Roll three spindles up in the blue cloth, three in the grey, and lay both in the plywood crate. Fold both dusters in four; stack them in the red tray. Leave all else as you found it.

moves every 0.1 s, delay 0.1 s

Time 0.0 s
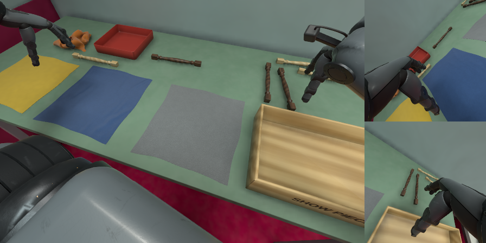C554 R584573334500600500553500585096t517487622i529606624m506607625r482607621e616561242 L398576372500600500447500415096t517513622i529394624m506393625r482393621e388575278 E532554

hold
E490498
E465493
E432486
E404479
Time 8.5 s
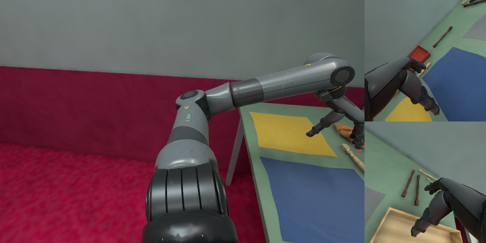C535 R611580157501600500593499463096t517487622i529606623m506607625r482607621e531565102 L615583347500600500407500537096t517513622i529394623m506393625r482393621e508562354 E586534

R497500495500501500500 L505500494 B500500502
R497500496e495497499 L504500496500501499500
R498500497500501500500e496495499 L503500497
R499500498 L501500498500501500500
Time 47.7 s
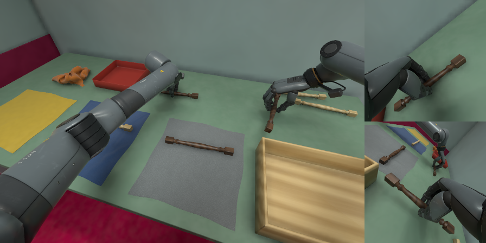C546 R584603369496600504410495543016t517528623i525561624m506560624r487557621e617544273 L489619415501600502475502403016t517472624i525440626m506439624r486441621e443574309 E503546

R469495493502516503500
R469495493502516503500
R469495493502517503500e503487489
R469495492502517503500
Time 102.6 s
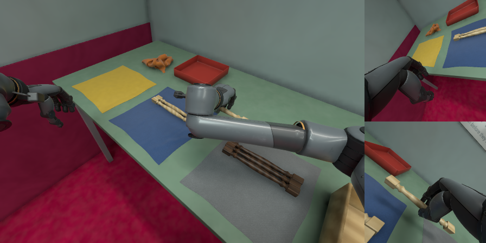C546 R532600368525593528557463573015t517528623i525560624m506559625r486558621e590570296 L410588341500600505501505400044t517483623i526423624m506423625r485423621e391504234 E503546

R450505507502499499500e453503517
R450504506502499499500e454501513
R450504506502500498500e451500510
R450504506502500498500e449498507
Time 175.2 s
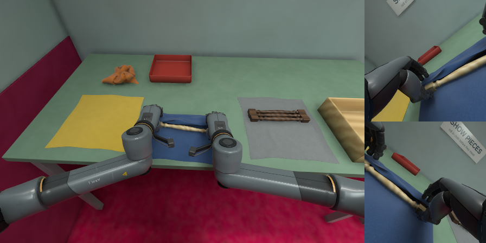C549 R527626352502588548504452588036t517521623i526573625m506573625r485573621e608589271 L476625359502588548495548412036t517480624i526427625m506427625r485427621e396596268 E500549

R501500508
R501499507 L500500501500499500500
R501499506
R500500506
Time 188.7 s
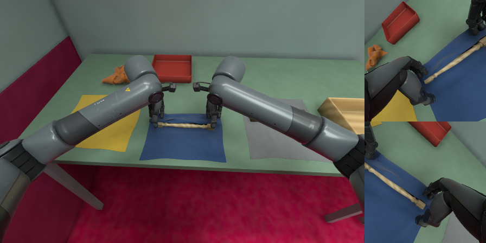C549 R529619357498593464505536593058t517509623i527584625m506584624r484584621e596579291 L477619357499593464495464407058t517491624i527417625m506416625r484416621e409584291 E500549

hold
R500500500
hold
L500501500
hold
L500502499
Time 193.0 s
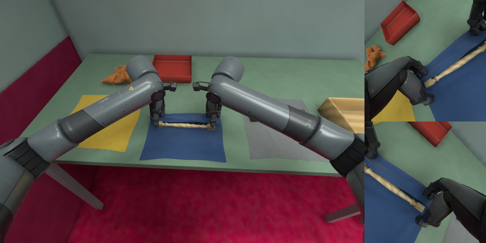C549 R529621360498593464505536593058t517509623i527584625m506584624r484584621e595579292 L477621361498593464495464407058t517491624i527417624m506416624r484416621e411584292 E500549

R500501507 L501500509i500500501
R500501507 L500500509
R500501507 L500500508
R500502506 L500501507i500499500
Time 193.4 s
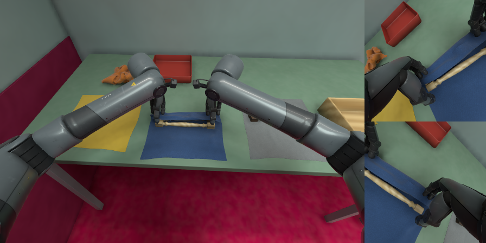C549 R529621363498593464504536593058t517509623i527584625m506584624r484584621e593579293 L477621365498593464495464407058t517491624i527417625m506416624r484416621e413583294 E500549

R501503505 L501503505
R501504504 L501504504i500498500
R501506504 L500506503
R500508503i500505500 L500508503i500496500
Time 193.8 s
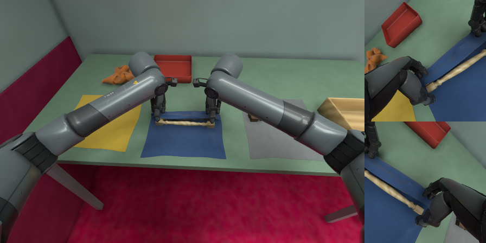C549 R529621365498593464504536593057t517509623i527581625m506583624r484584621e592579294 L477621367499594465495465407056t517491624i527419625m506417624r484416621e414583296 E500549

R500510502 L500510502
R500512502i501508500m500503500 L500511502i501493500m500497501
R501514502i501509500m500504501 L500513502i501492500
R501516502i501511501 L500515503i501490500m500495501
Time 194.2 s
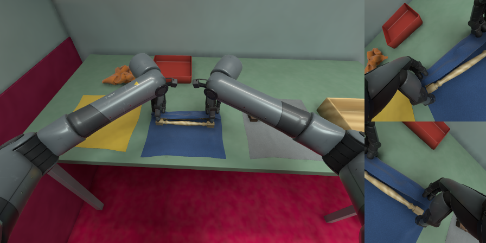C549 R529622367498594466505534594054t517509623i526578624m506581624r484584621e592579295 L477622369499594466495466406054t517491624i526421624m506419624r484416621e415583297 E500549

R501517505i501513501m500506502 L500516506i501489500m500494501
R501516510i501515501m500507502 L500515511i501487501m500492502
R500502505499500500500t500503500i500505500m500504502r500498500 L500502504500500500500i501488501m500497501
Ri499494500m500498500 Lm500501500
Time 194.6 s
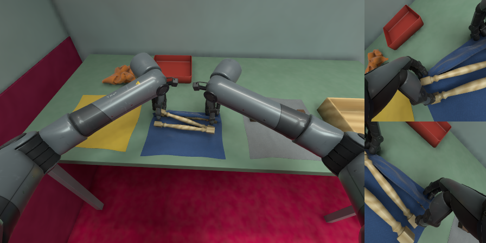C549 R529625366498594466505534594062t517509623i528591625m506586625r484584621e591580294 L478622370499595467495467406057t517491624i526421624m506413625r484416621e415583296 E500549

R499495502i499491500m500496499 L499501496499500500500i501486501
Li501485501m500502500
Li501489500m500501500
hold
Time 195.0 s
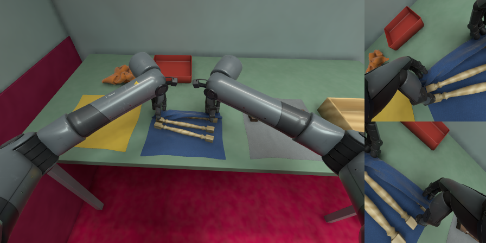C549 R529622367498594467504533594054t517512623i527582625m506582625r484582621e592579294 L478621370500595468494468405060t517491624i527413625m506415625r484416621e415583296 E500549

Li500496500
Li500501500
Li500503500
Li500504500
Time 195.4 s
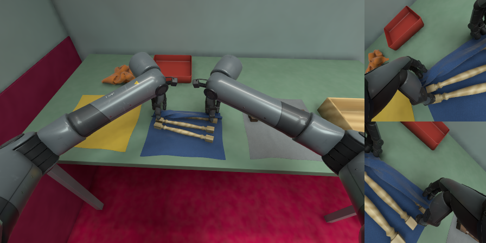C549 R529622367498594467504533594053t517512623i527582625m506582624r484582621e592579294 L478622370499595468495468405062t517491624i528409625m506415625r484416621e415583296 E500549

Li500503500
Li500503500
Li500503501
hold
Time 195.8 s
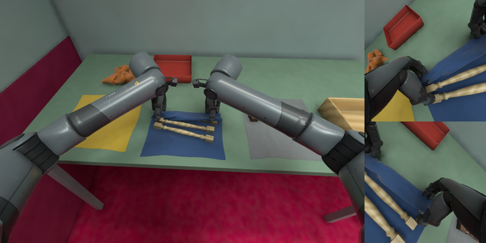C549 R529622367498594467504533594053t517512623i527582625m506582624r484582621e592579294 L478622369499595468495468406059t517491624i527414624m506415625r484416621e415583295 E500549

Li500501500
hold
hold
Li500499500
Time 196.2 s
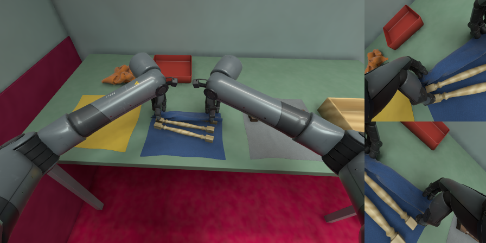C549 R529622367498594467504533594053t517512623i527582625m506582624r484582621e592579294 L478622369499594467495467406058t517491624i527417625m506415625r484416621e415583295 E500549

hold
Li500498500
R500500500t500496500i500504500m500504500r500504500
R500499500501500500500t500490500i501509500m500509500r499510500 L499501500
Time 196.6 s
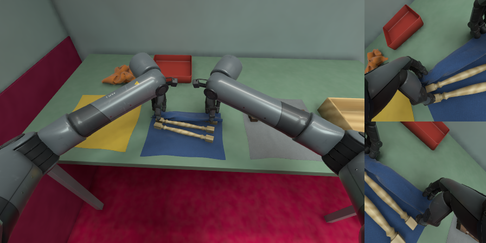C549 R529622367498594467504533594054t517512623i527582625m506582624r484582621e592579294 L478622369499594467495467406058t517491624i527418625m506415625r484416621e415583295 E500549

R501498500503500500500t500485500i501514500m500514500r499514500 L499499500i500497500
R501496500505500500500m500511500r499511500 L500497499
R502494500508500499500 L500495499
R503495500509500499500 L500494500501500500500i500500501
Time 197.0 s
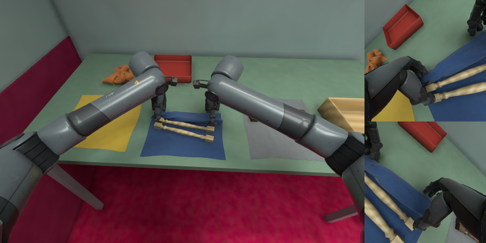C549 R529621367498596472504528596082t517497623i528596625m506596625r483596621e593579293 L478621369499594467495467406059t517491624i527415625m506415625r484416621e415583295 E500549

R503496500510500499500 L499494500502500500500i500501500
R503497500511500500500 L499494500503500500500
R504499500511500500500 L499496499503500500500
R505500501511500499500 L499497499503500500500
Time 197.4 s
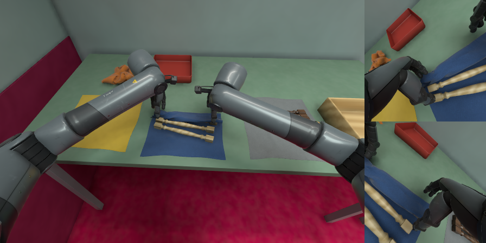C549 R531619368499599488505512599084t517496623i528596625m506597625r483597621e597580289 L477619369499595470495470405058t517491624i527416625m506415625r484416621e414582295 E500549

R505501501511500499500 L499497499503500500500
R504501501511500500500 L499497499504500500500
R505501501510500500500 L499497499504500501500
R505501501510500500500 L499497500503499501500
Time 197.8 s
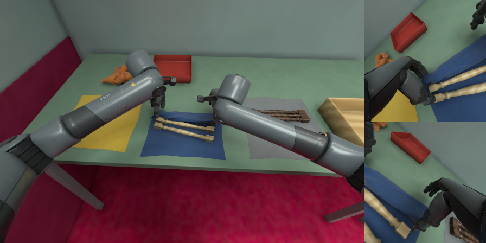C549 R533620369500600505505495600084t517496623i528596625m506597625r483597621e601582284 L477618369499597475495475403058t517491624i527416625m506415625r484416621e412583294 E500549

R504502501511500499500 L499497500503499500500
R504503501510501499500 L499497499505500500500
R503504501508500500500 L498497499506500500500
R502506501505500500500e504501494 L498497499506500500500
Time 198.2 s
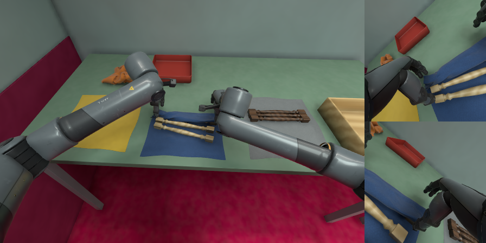C549 R535620370501598520505480598084t517496623i528596625m506597625r483597621e604585280 L476616369499598481495481402058t517491624i527416625m506415625r484416621e410583293 E500549

R501507500503500500500 L498497499506500500500
R501505500 L498498499504500500500
R500504500 L499499499503500499500
hold
